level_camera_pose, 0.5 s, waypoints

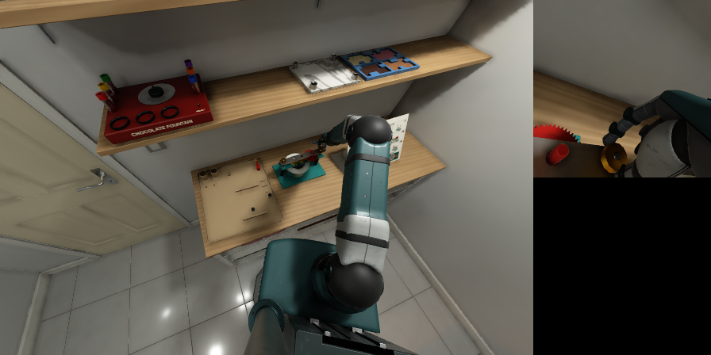R 320 787 689, 0 100 0, 21 0 98, 1, tips -1 36 124, 30 60 125, 7 45 70. Base. Head 10 58. Camera 963, 0 85 53, 100 0 0
R580697422500600500521500598001t500500500i500500500m500500500 B500500500 E500500

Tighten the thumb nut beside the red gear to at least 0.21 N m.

R580697422500600500521500598000t517510497i490487495m500500499 E501500
